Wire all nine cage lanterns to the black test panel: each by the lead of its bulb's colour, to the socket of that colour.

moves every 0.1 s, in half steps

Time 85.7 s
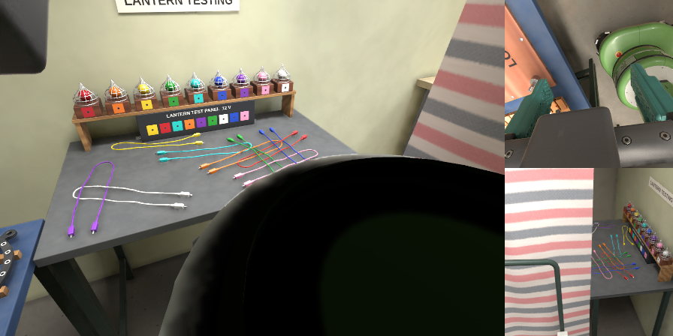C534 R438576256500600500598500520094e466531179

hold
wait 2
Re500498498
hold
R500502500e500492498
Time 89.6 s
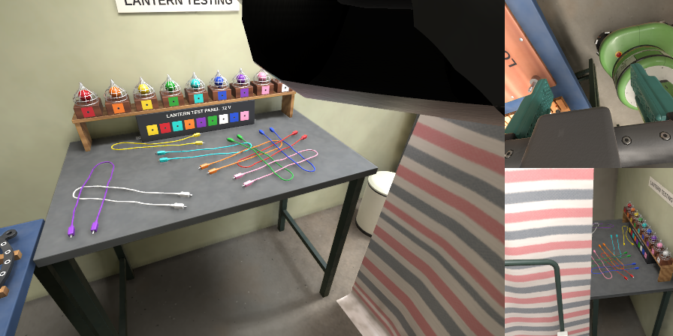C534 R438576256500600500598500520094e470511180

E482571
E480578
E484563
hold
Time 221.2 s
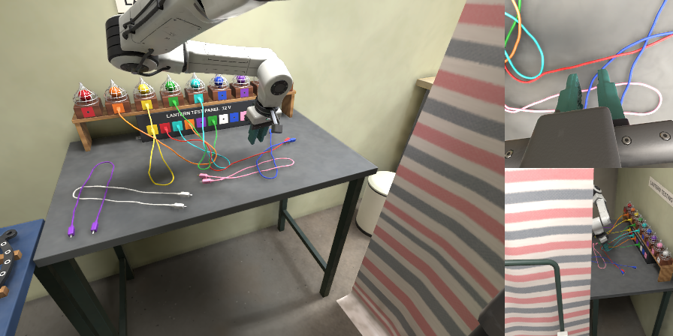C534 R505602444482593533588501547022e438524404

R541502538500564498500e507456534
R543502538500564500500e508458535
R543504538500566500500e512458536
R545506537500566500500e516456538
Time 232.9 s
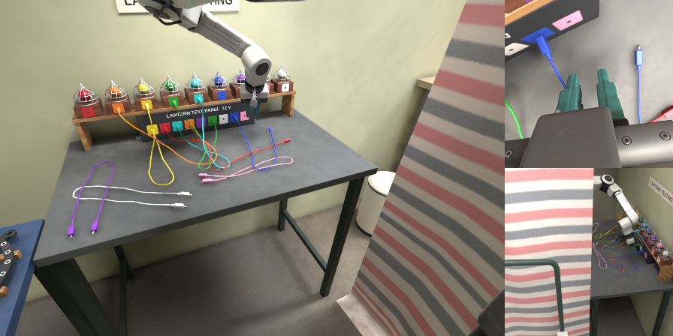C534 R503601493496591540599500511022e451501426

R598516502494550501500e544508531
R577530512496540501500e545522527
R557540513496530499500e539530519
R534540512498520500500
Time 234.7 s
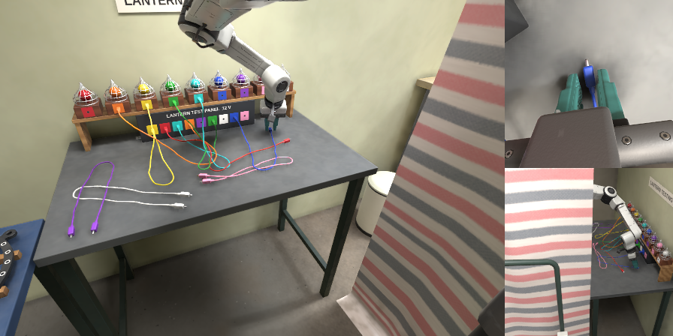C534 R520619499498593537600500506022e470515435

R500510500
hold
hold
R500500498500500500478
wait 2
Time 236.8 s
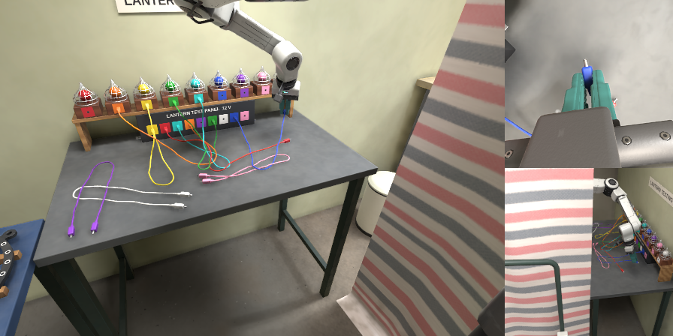C534 R535598494509593537597500476011e469501437

R601494451498552500500e537498517
R599510445500552500500e540506515
R590526438500552500500e542518514
R583540433500550500500e539530509
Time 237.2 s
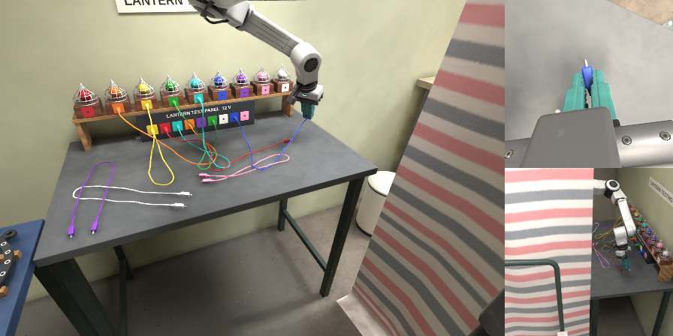C534 R556600483522593530581501441011e477502441

R567554439500542500500e539536507
R550562450500534500500
R528566467498524500500
R512560482500516498500
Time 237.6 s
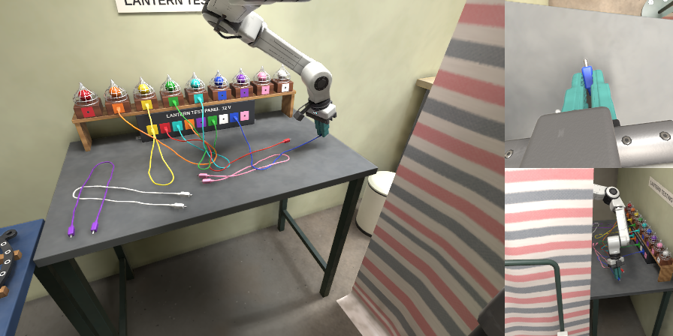C534 R567613472529593523562500422011e484511441

R502548492
R499532496500502500511e509520496
R500514500e508506500
R500504500e504500501
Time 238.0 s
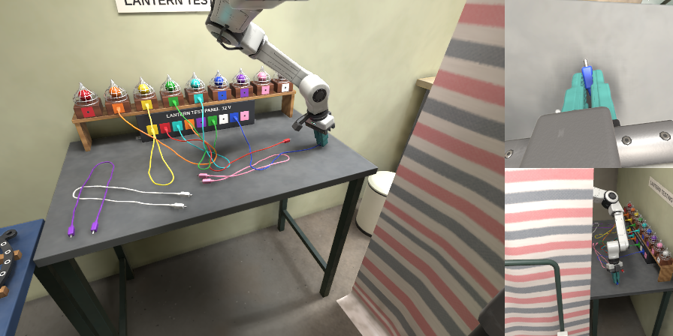C534 R568620471530593522560500420011e486516440

hold
hold
hold
hold
hold
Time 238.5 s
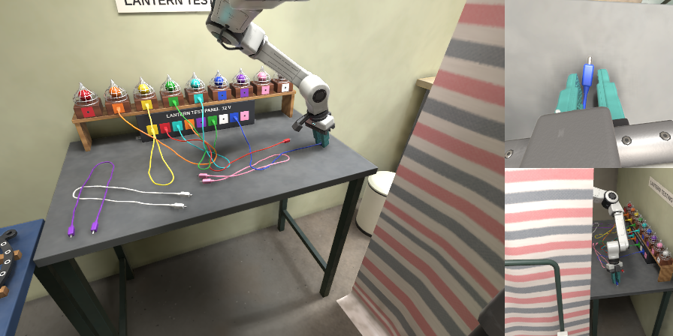C534 R567620471530593522560500420022e486516440

R498482502
R493464503500498500500
R483444504500494500500
R468436507500492500500e463450502
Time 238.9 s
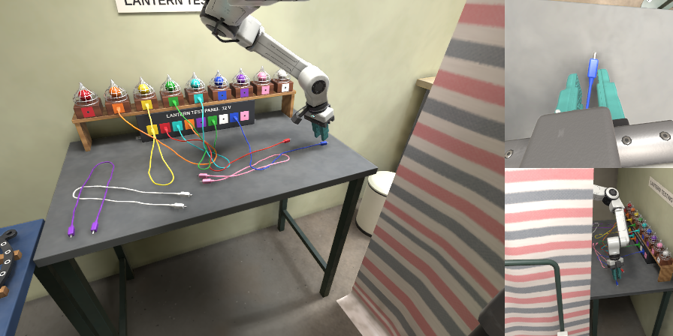C534 R565612472529593523562500422022e483512440

R437442514500490500500e442446493
R412458519500490500500e428456482
R401484520500490500500
R407506520500490500500
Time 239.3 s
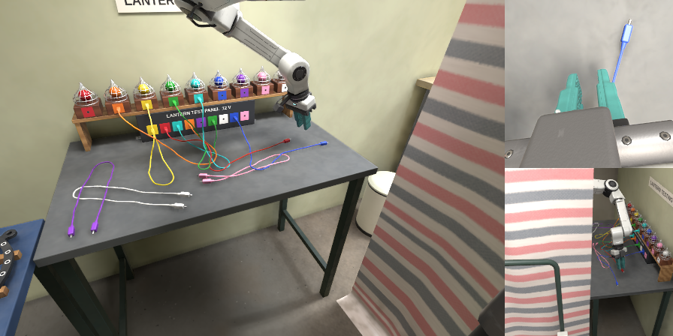C534 R546605476528593526568500426022e469503437

R424522518500492500500
R442526513500494500500
R461526508
R474522504e493510494
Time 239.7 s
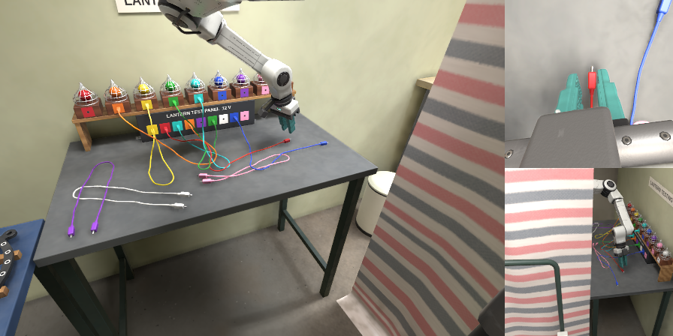C534 R535610478527593527570500429022e461506432

R489514502
hold
hold
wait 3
R502498500
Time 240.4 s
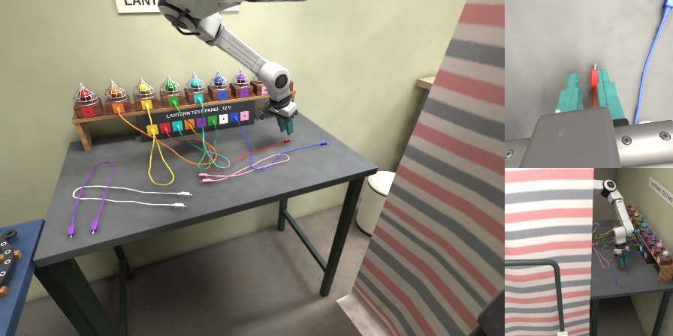C534 R534612478527593527570500429022e461507432

hold
hold
hold
R499510496500508500500
R498520491500516500500
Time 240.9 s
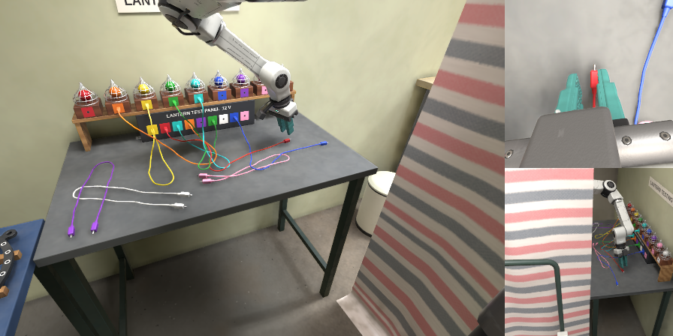C534 R534612478527593526569500427022e461507432

R496528491500522500500
R497530493500524500500
R497530493500518500500
R499524496500508500500
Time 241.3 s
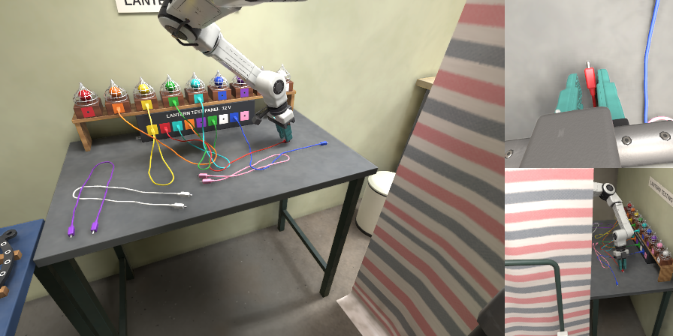C534 R534618477531593521557500418022e460513430

R498514498
R500504500
hold
R500500498500500500478
hold
R500498500
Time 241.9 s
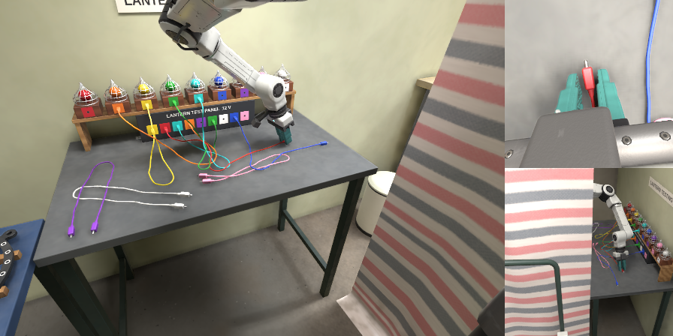C534 R534620476531593521556500417022e461515430

hold
hold
hold
hold
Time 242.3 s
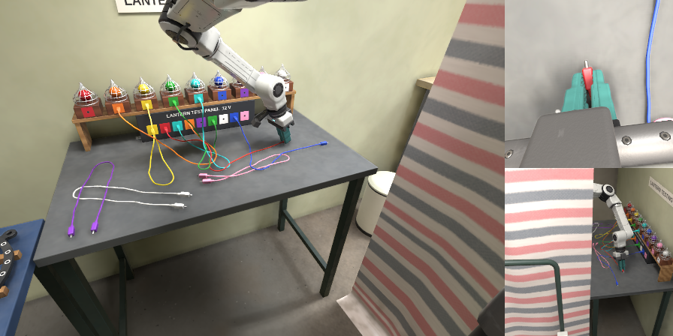C534 R534620476531593521556500417011e461515430

hold
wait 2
Re497508495
Re486532478
Re479552465
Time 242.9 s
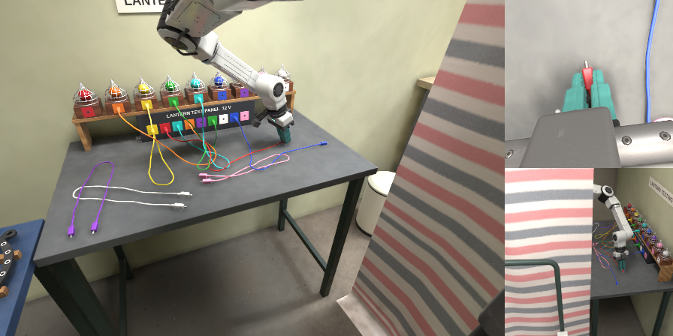C534 R534620476531593521556500417011e459517428

R500500500e481560459
Re487564458
Re491564457
Re498564456
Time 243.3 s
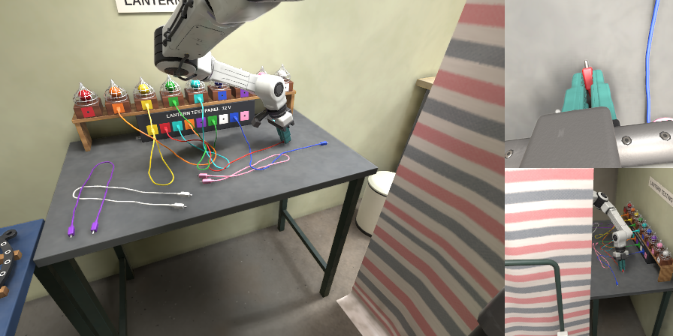C534 R534620476531593521556500417011e456531419

Re504564456
Re510564455
Re515564454
Re520562455
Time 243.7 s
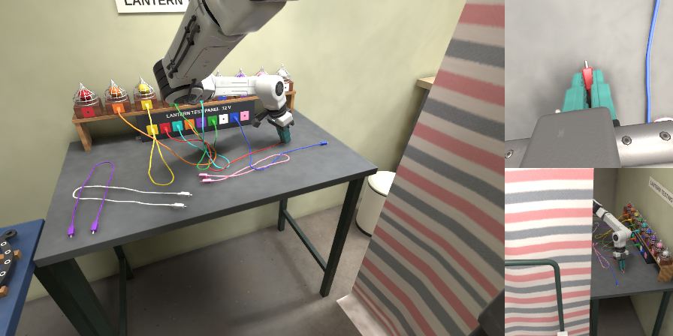C534 R534620476531593521556500417011e458544409

Re526560457
Re532558458
Re536556459
R500490500e528540469
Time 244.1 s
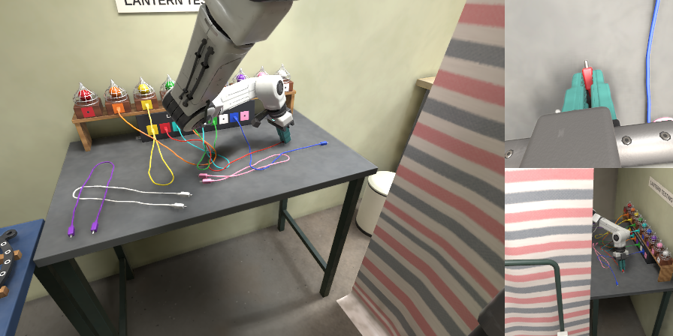C534 R534620476531593521556500417011e464557400

R498474498e507514485
R491450494500498500500
R484426488500492500500
R471408481500486500500
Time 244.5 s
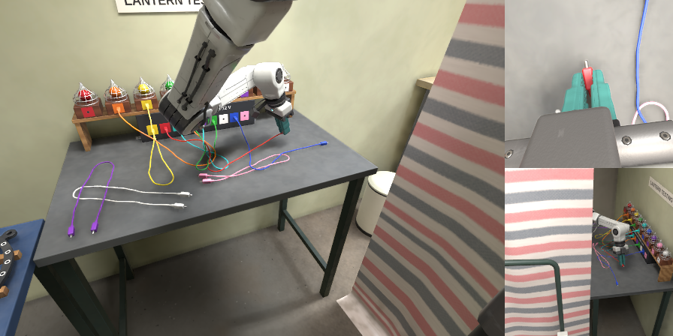C534 R531608475530593523559500420011e463558397

R457400474500482500500
R440402468500478500500
R425412460500476500500e446482457
R414426454498474500500e447484445
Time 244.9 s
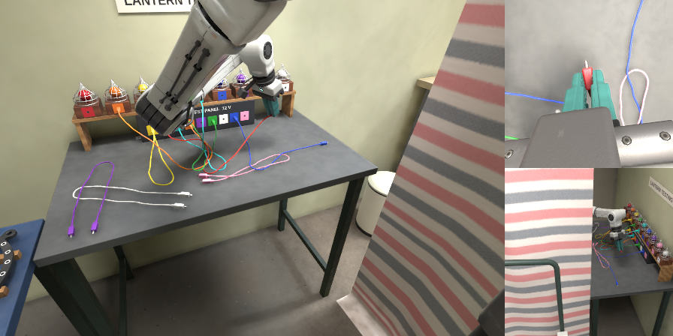C534 R517588467526592528572501431011e453554390

R405440450498472500500e452490432
R399452448498472498500e459494421
R395462449500470500500e462496413
R390468450500468500500e469496413
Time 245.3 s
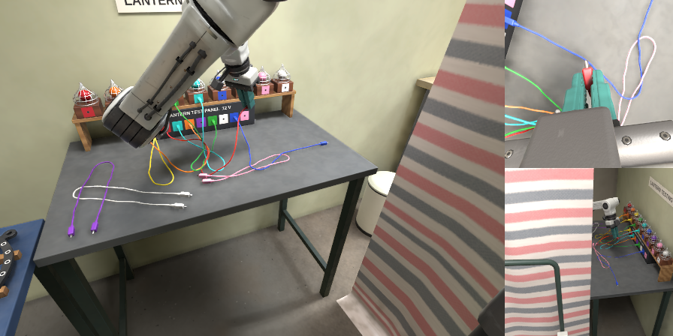C534 R495578457520592534585501448011e444553373

R388474452500468500500e475494412
R385480455500468500500
R384484459500468500500
R383488463500466500500
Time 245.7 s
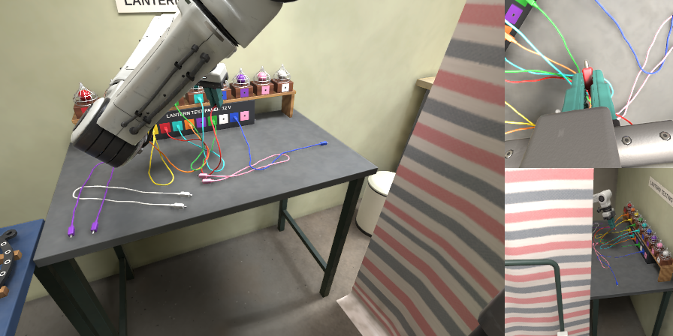C534 R471574447512592538595500470011e440552355

R381492465500466500500
R380496467500468500500
R378500470500468500500
R378504476500468500500e495486460
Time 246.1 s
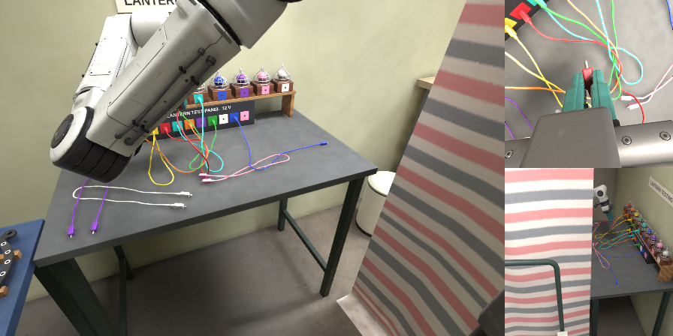C534 R445573441503592540600500494011e440551342

R377506480500468500500
R376506486502468500500
R375508492502470502500
R375510498500472502500e490492510
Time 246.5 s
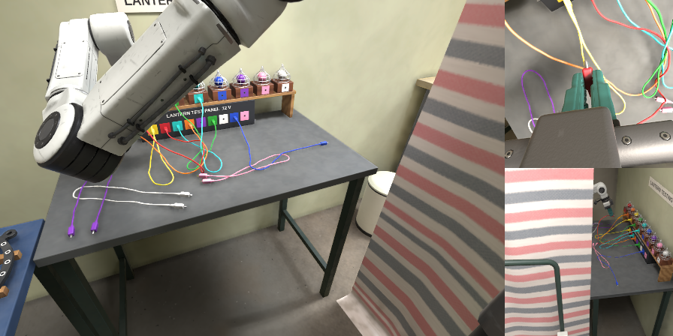C534 R418575438493592540599500517011e438548338

R375512506500474502500e485486521
R378514515502476500500e477478530
R378516521502478502500
R383520527502480502500
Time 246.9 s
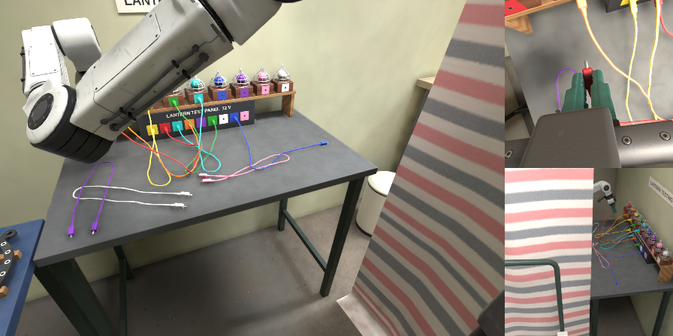C534 R391579441487592538594500533011e434544344

R390520532500484502500
R404522533
R423522534502496502500
R446520529
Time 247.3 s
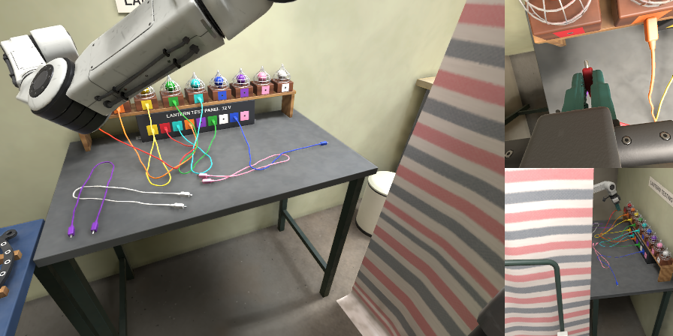C534 R372583447485591537592499539011e429537356

R466516525
R481510518
R494504509
hold
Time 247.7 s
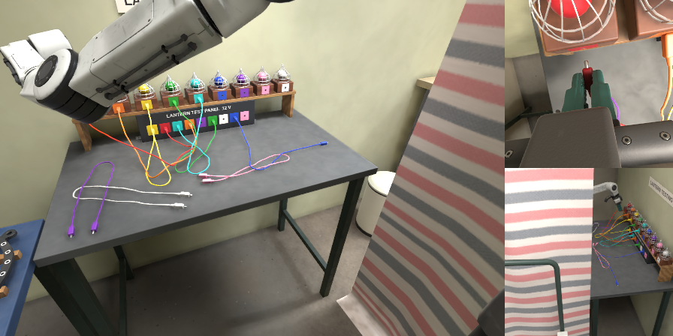C534 R369585450484591538592500539011e428535362

hold
R498502510
R494502517498502500500
R494502517
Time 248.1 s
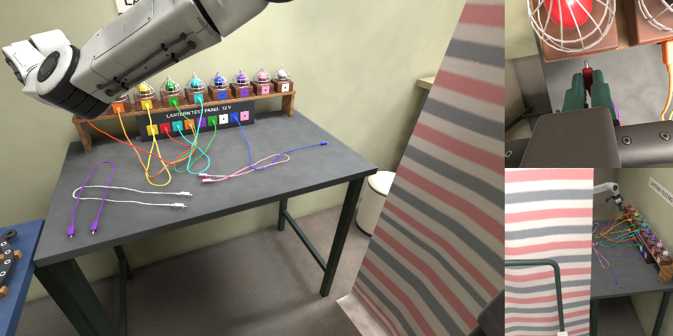C534 R368586453484592537592500538011e427534364

R495500511
R496498509
R495498511
R494498515
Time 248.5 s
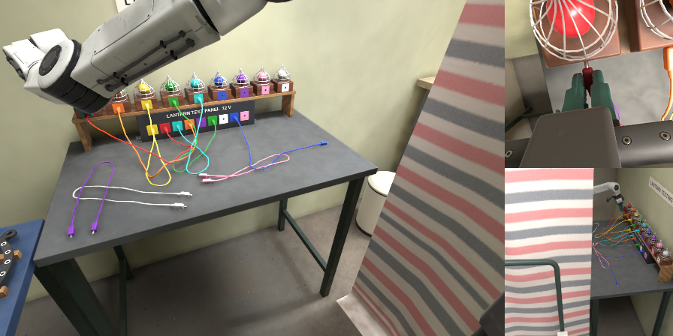C534 R367586454485592536592500538011e427532367

R493500521
R490500526
R493502521
hold
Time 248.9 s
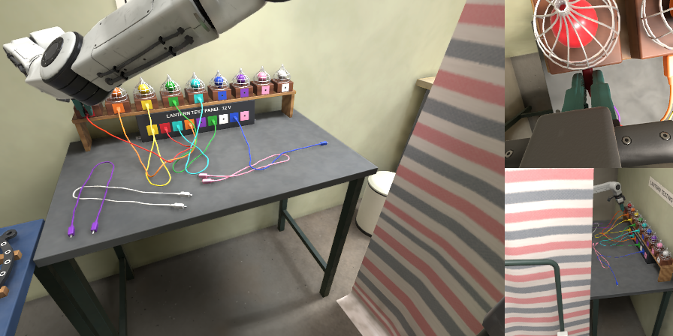C534 R366586456486593535592499539011e427530371

hold
R497502512
R499502504507500504511
R502500502
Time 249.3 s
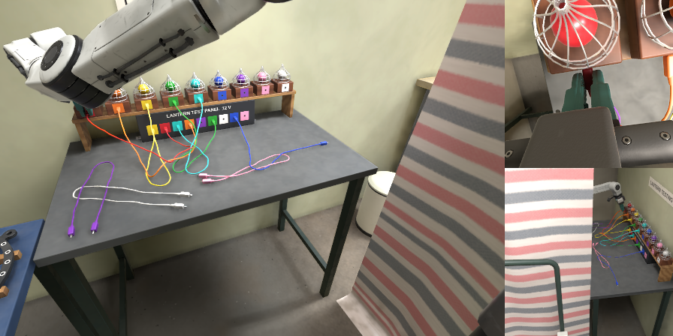C534 R366586456485592536592500539011e427531370

hold
R502502502
Re497494497
hold
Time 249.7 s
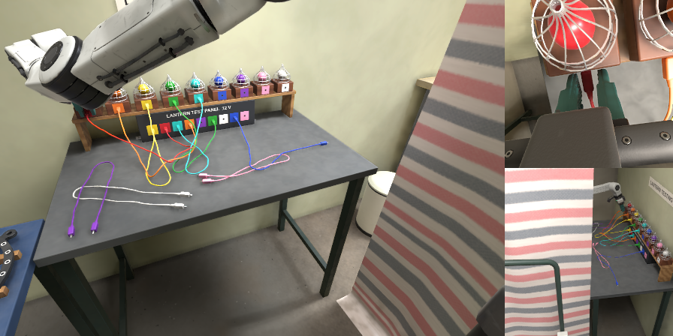C534 R367586456485591537592500539022e427531369

hold
hold
hold
R506482491
R515468481
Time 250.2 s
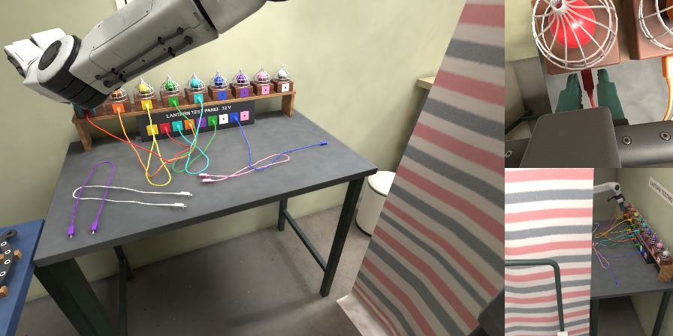C534 R367585455485591538592500538022e426531367

R533460462500496500500
R555462449498492500500
R579472434498484500500
R595486427498478500500
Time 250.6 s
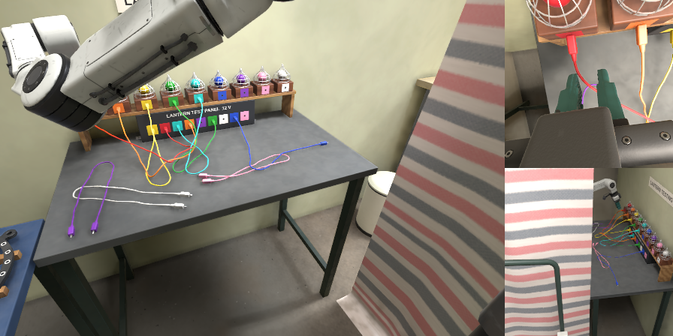C534 R378577445482591536590500544022e429537353

R608500432498472498500e545558420
R614512442498470498500e550558435
R618522451498466498500e558560454
R618526457498464498500e563562467
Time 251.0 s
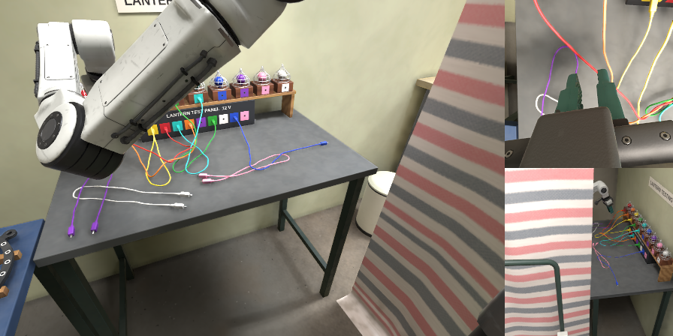C534 R401579432475592531578500563022e440550338

R619528464498464498500
R618534468498462498500
R620538470498462498500
R619542472497464497500e575552497
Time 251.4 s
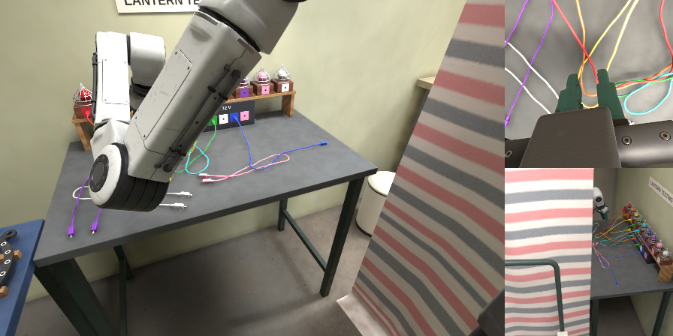C534 R426586425468592523558500582022e456563335

R616548475497464497500e571542496
R613556474498466498500e566534490
R604562477498470500500e553524485
R591564480498476500500
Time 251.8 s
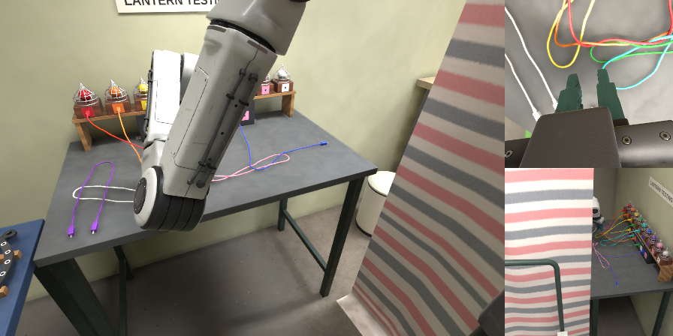C534 R450597420464592514536500593022e469571332

R573562486498482498500
R554556490498486498500
R534544493498490498500
R522532495
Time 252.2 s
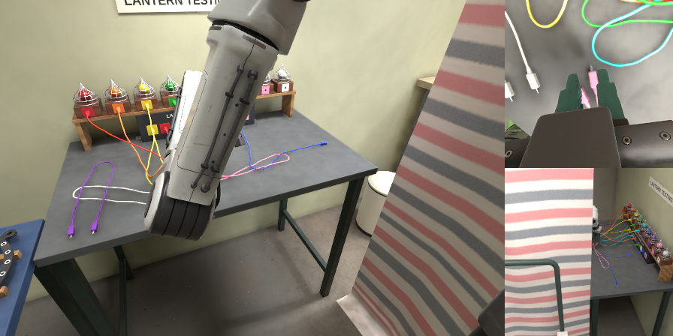C534 R462609417464593509526500597022e473572330

R511518496
R504506499500500500500
hold
hold
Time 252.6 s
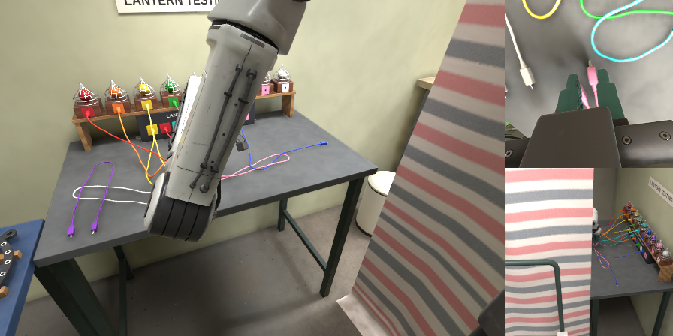C534 R464611417464593509525500597022e473571330

R502510500499500496497
R503522503498500491500
R505530503497500487500
R506532501497500487500
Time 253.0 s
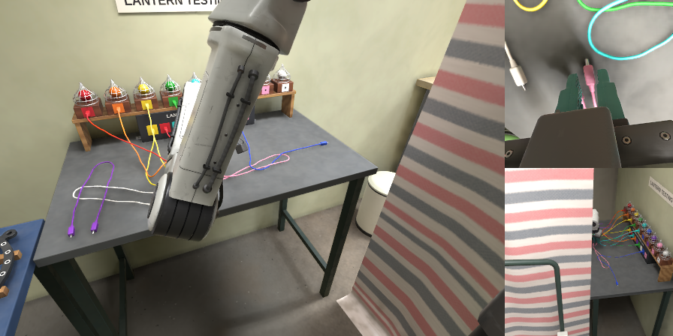C534 R464616417470595507525501597020e474572330

R504528501
R502520500500500498500
hold
R500514500500500498481
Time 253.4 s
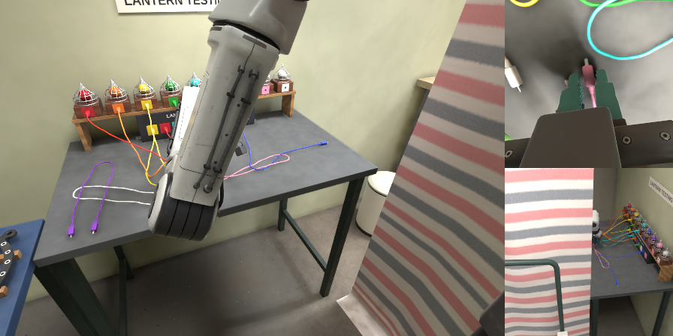C534 R464618417472596506525501597015e474572330

Re509504498
hold
hold
hold
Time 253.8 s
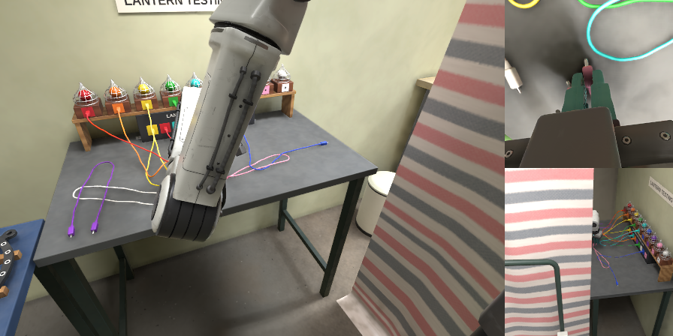C534 R464618418472596507525500597011e475573330

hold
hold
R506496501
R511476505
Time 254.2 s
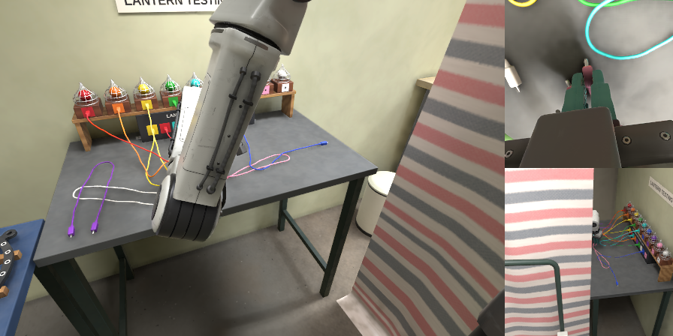C534 R465618418472596507525500597011e475573330

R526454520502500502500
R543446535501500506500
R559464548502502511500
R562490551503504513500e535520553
